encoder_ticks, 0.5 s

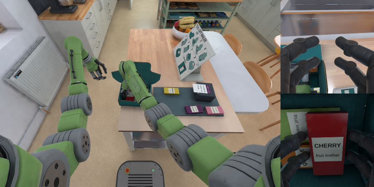R joints -28 40 8 53 136 126 78, 582 71 38, 0 0 -100, 7 100 0, 59, tips 18 -38 146, 18 38 147, -18 38 146, -18 -37 147. L joints 13 35 31 48 72 -140 -134, 660 255 156, 13 -28 -95, 99 0 14, 23, tips 19 19 146, 18 -20 147, -18 -20 147, -18 20 147. Torso joints 796. Base. Head 0 55. Camera 108 2 732, 57 0 -82, 0 -100 0
1727,2503,2140,2652,3594,3476,2937,59,18,-38,146,18,38,147,-18,38,146,-18,-37,147,2197,2445,2400,2593,2872,458,526,23,19,19,146,18,-20,147,-18,-20,147,-18,20,147,796,0,0,2048,2048,2673

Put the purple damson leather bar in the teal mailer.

1738,2451,2254,2697,3463,3667,2822,60,18,-38,146,18,38,147,-18,38,146,-18,-38,147,2196,2444,2401,2593,2873,457,528,23,19,19,146,18,-20,146,-18,-19,146,-18,20,146,796,0,0,2048,2049,2673
